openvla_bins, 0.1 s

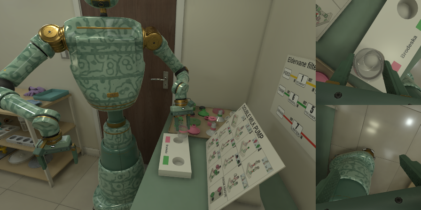R -413 248 680, 0 91 40, -96 11 -25, 110. L 133 122 851, 8 99 8, -97 10 -21, 51. Base. Camera 1366, 0 -91 -40

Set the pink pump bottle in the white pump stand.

128 128 128 128 128 128 255 124 129 129 128 131 129 96 128 128 128
